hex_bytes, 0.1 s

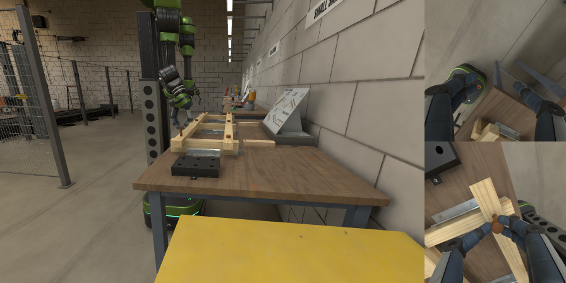R -146 174 834, -8 100 5, -92 -9 37, 10, tips 0 -13 144, 12 12 146, -12 16 146. L -178 158 1966, 0 100 0, 91 0 41, 60, tips 0 39 146, 12 -38 146, -12 -38 147. Base. Camera 306, 0 29 96, 100 -1 0

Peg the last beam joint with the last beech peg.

8027F0871800800800FED800800800800800800800800800800800800800800800851800800800800800800800800800800800800
